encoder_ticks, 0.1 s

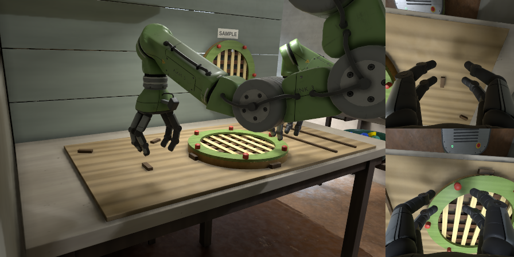R joints -6 -47 88 75 112 158 28, 385 -163 98, 0 1 -100, 0 100 1, 67, tips 18 -35 147, 18 48 150, -18 34 147, -18 -34 147. L joints 15 -27 87 56 112 157 7, 447 294 112, 0 0 -100, 0 100 0, 54, tips 19 36 146, 18 -34 147, -18 -34 147, -18 34 147. Torso joints 678. Base. Camera -186 650 350, 77 -58 -25, -59 -80 3
1975,1516,3054,2896,3319,3844,2366,67,18,-35,147,18,48,150,-18,34,147,-18,-34,147,2218,1740,3037,2690,3327,3832,2133,54,19,36,146,18,-34,147,-18,-34,147,-18,34,147,678,0,0,2048

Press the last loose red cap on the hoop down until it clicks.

1973,1493,3104,2877,3296,3866,2346,63,18,-38,147,18,40,147,-18,38,146,-18,-38,147,2218,1738,3037,2692,3327,3831,2133,60,19,38,146,18,-38,147,-18,-38,146,-18,38,147,679,0,0,2048
